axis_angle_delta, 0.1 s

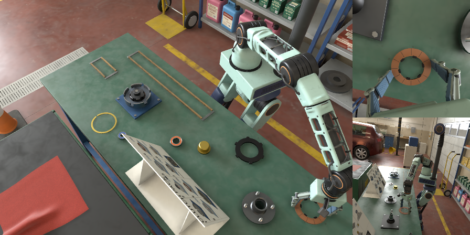R 122 642 9, 0 0 -100, 76 -65 0, 117. Base. Camera 709 751 1077, -23 -55 -80, -90 43 -3

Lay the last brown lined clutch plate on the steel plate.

position: 0.0 0.0 -0.1; rotation: -0.99 -0.12 -0.10 0.1; gripper: 10.9
